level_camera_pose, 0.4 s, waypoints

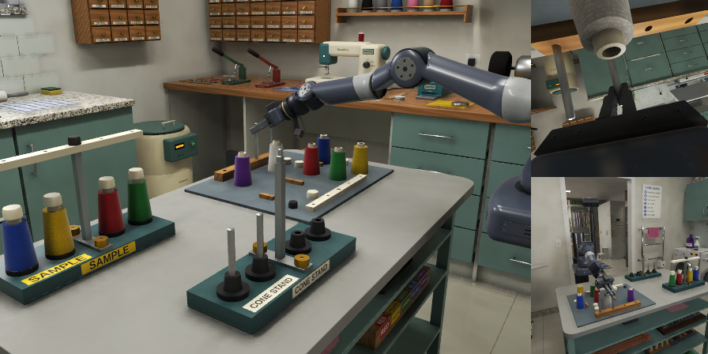R -36 341 1565, -78 53 33, -39 0 -92, 11. Base. Camera 1274, 0 31 95, 100 1 0
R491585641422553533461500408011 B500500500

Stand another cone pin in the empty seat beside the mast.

R491569639421553532462500407000
